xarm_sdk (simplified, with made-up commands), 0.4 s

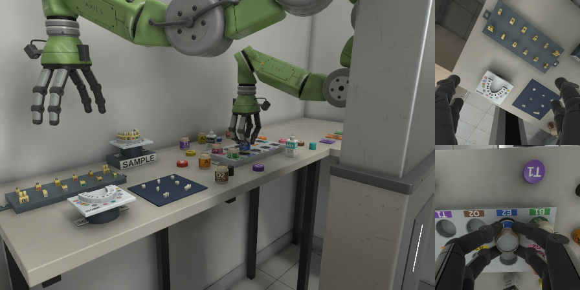R 359 -165 67, 0 0 -100, 0 100 0, 11, tips 19 -13 145, 18 14 145, -18 14 146, -18 -14 145. L 402 352 207, 0 0 -100, 52 -85 0, 126, tips 18 74 147, 18 -74 147, -18 -74 147, -18 74 147. Base. Camera -252 579 304, 68 -69 -26, -71 -71 1
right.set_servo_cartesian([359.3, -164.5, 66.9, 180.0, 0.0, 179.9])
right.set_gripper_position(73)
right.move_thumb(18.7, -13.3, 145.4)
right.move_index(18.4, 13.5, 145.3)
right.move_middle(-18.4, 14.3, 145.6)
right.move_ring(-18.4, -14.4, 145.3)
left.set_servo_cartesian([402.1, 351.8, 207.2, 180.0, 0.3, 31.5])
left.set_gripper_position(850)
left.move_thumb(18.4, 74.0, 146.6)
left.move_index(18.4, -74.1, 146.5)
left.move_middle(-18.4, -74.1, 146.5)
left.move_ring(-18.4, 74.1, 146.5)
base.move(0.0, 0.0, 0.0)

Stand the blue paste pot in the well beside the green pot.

right.set_servo_cartesian([359.7, -165.2, 41.8, 180.0, 0.0, 179.9])
right.set_gripper_position(0)
right.move_thumb(17.9, -3.0, 141.4)
right.move_index(19.4, -2.4, 138.4)
right.move_middle(-17.4, -2.8, 138.6)
right.move_ring(-17.4, 2.5, 138.3)
left.set_servo_cartesian([402.3, 351.6, 207.2, 180.0, 0.3, 31.5])
base.move(0.1, 0.0, 0.0)
